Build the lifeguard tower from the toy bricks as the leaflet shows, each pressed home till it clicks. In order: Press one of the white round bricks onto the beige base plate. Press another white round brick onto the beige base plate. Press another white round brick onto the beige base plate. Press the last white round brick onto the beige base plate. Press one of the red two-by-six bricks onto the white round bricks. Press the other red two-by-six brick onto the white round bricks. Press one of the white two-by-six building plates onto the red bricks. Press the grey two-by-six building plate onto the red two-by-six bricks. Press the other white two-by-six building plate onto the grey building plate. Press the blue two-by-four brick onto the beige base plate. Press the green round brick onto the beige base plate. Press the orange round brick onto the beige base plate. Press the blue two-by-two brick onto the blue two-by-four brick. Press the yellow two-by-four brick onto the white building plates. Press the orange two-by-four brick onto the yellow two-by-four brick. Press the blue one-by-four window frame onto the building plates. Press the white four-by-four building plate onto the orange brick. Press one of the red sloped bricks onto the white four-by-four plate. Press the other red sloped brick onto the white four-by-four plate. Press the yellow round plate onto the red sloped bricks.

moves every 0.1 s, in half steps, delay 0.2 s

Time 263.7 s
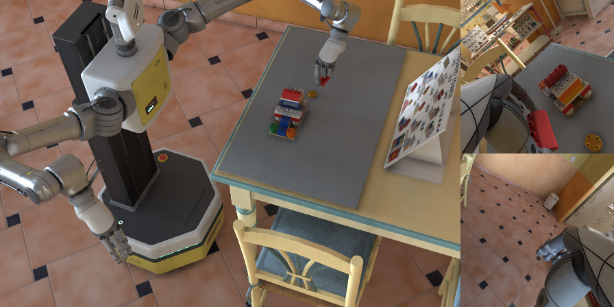C551 R400832448500600500564500423104t509490633i525612635m507613635r489613631e309804506 L559867627500600499559501581037t513486634i517413635m507451567r489453560e515819705

L470490496501540501500t508465492e510496468
L472492494500538500500
L470490496500538500500
L470490496500540500500
L472490497501540501500
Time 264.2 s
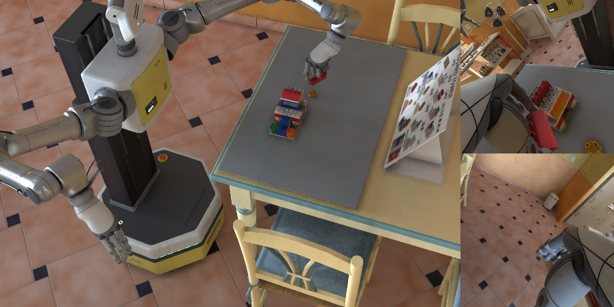C551 R400832448500600500564500423104t509490633i525612635m507613635r489613631e309804506 L552864625500600499583501555037t513486634i515413635m507451567r489453560e517819699

L470492496501540501500
L470492496500538500500
L470492496500538500500e504494476
L472494497500540500500
L472494497500540500500
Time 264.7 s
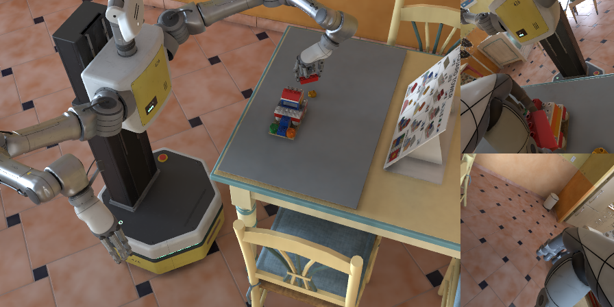C551 R400832448500600500564500423104t509490633i525612635m507613635r489613631e309804506 L545862624500600499597500523037t513486634i515413635m507451567r489453560e518820693

L472496497500538500500e504492476
L472498494500538500500e500478475
L470500496500540500500e499472476
L470498496500540500500e497468475
L476506499500532500500e496468479
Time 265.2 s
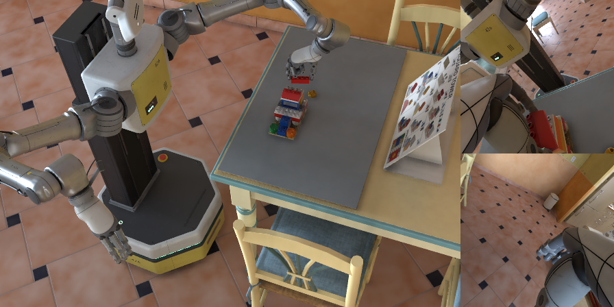C551 R400832448500600500564500423104t509490633i525612635m507613635r489613631e309804506 L538862622500600499599500488037t513486634i515413635m507451567r489453560e519817688

L483522500500520500500e499484484
L492524503500510500500
L497514503500504500500
hold
hold
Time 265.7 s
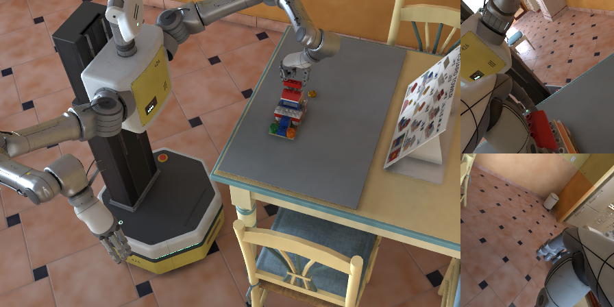C551 R400832448500600500564500423104t509490633i525612635m507613635r489613631e309804506 L532865621499600499593500464037t513486634i515413635m507451567r489453560e518811685

hold
L503502503501498501500
L507508501t505465492
L504522501500498503500t505465492
L500532500t505465492
L499528501t505465492
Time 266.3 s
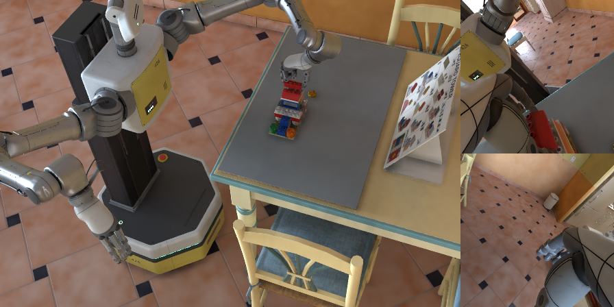C551 R400832448500600500564500423104t509490633i525612635m507613635r489613631e309804506 L533866621499600500593501464037t513486634i515413635m507451567r489453560e518812684

L499514501t505465492
Lt505465492i505534492
Lt504465492
Lt504465492
Lt504465492
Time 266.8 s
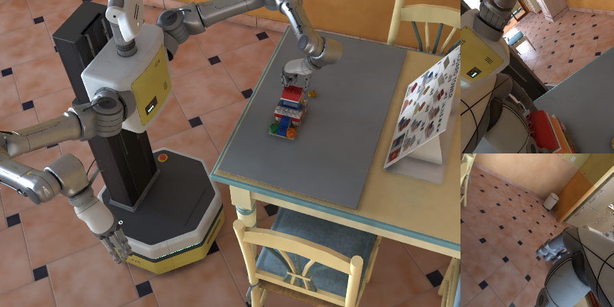C551 R400832448500600500564500423104t509490633i525612635m507613635r489613631e309804506 L533871620498600499594502465037t513486634i515413635m507451567r489453560e519815684

L500502503t505462491i504537491
L500504503t505460489i504539489
L499508501t505460489
L499512501t505460489
L499514501t505460489
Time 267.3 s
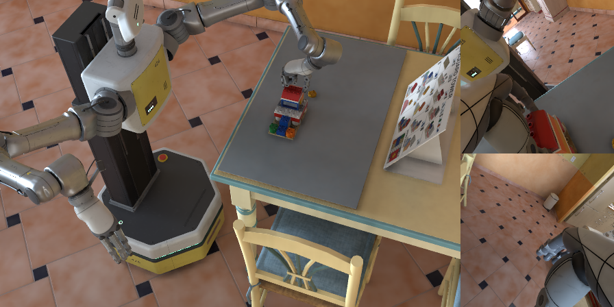C551 R400832448500600500564500423104t509490633i525612635m507613635r489613631e309804506 L533872620498600499594502465037t513486634i516413635m507451567r489453560e519816684

L499518501t505460489
L500522503t504460490
L500524503t503460490i505539489
L500526503t504460490
Lt504459490
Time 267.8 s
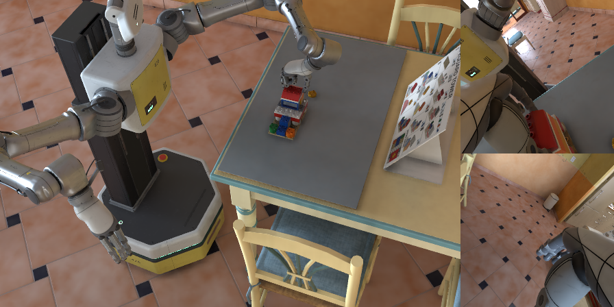C551 R399832448500600500564500423104t509490633i525612635m507613635r489613631e310804506 L533872621498600499593501464037t513486633i515413635m507451567r489453560e519816684

Lt504459490
L500522500t504459490
Lt504459490
L500520500t504460490i506538490
L499508501t503462491i505537491e500498497
L499498501t502471495i504528495e499490496
L500496503t500490499i500510499
Lt500501500i499500500
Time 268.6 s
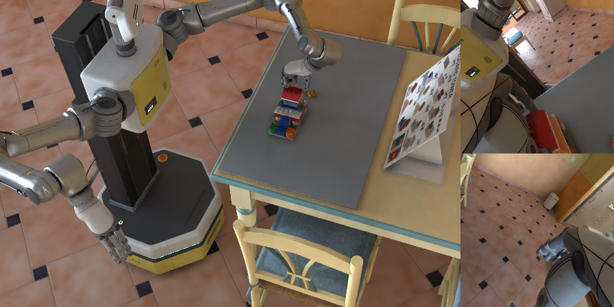C551 R400832448500600500564500423104t509490633i525612635m507613635r489613631e310804506 L533873621498600499593502464037t513486634i515413635m507451567r489453560e519816684

hold
Li499500500
L499498501t500499500i500499500
Lt500502500i500497500
Lt499505500i501493500m500501504r500501503
Lt499506500m500501506r500503506
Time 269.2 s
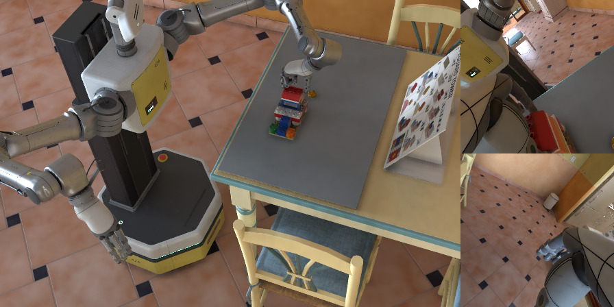C551 R400832448500600500564500423104t509490633i525612635m507613635r489613631e309805506 L533872620498600499594502465042t512489634i515411635m507451567r489453560e519815684

Lt499503500i501496500m500501506r500503507
L499498504i501500500m500500507r500502507
L499488504t500499500m500500506
L499474501m500500505r500500503
L499460501
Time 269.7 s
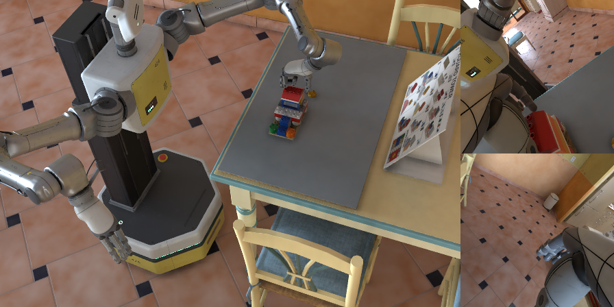C551 R400832448500600500564500423104t509490633i525612635m507613635r489613631e309804506 L533872621498600499594502465049t511494634i516405635m507453576r489457569e519815684

L499454501m500500502r500500501
L500466503
hold
hold
hold
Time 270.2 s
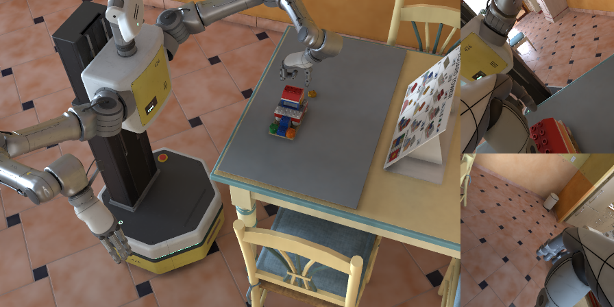C551 R399832448500600500564500423104t509490633i525612635m507613635r489613631e309804506 L533863620498600499594502465048t511493634i516405635m507453580r489456571e518811684

hold
hold
L499500504
hold
L499500504
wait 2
Li500499500
Lt499504501i500495501
Lt498510501i500488501
Lt498514500i500485500
